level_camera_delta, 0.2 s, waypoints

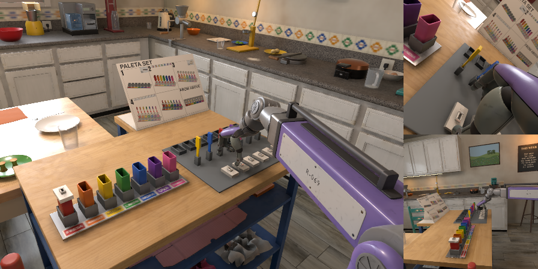R 108 511 838, -1 100 0, -64 0 77, 42, tips 15 6 122, 15 89 122, 6 36 87, -9 31 78, -18 32 70. Base. Camera 589, 2 46 89, 100 -4 0

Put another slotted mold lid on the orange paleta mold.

R514524507500500499499t500500500i500500500m500500500r500500499l500500500 B500500500
